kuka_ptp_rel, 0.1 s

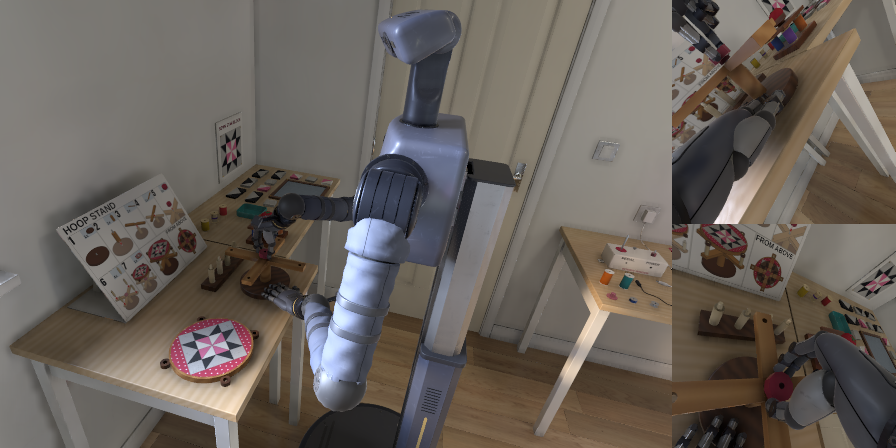R joints 21 22 -52 116 -7 -106 80, 448 -123 977, 1 0 -100, 85 -53 1, 32, tips 16 21 124, 24 67 126, 7 68 126, -10 43 56, -22 41 51. L joints 3 25 -67 100 -29 -33 52, 331 -36 826, 24 -19 -95, -73 62 -31, 31, tips 56 -104 74, 27 -145 95, 5 -154 102, -18 -145 97, -40 -124 84. Torso joints 870. Base. Camera 23 831 1650, 19 -86 -48, -96 -26 8

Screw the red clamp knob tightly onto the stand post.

R: PTP_REL {A1 0.01, A2 2.01, A3 -0.34, A4 1.22, A5 1.79, A6 3.21, A7 -2.97}
R: GRIP(38.4)
R: SET_thumb({thumb_x -0.1, thumb_y -1.4, thumb_z 0.1})
R: SET_index({index_x 0.0, index_y 1.9, index_z 0.2})
R: SET_middle({middle_x 0.0, middle_y 1.0, middle_z 0.3})
L: GRIP(15.9)
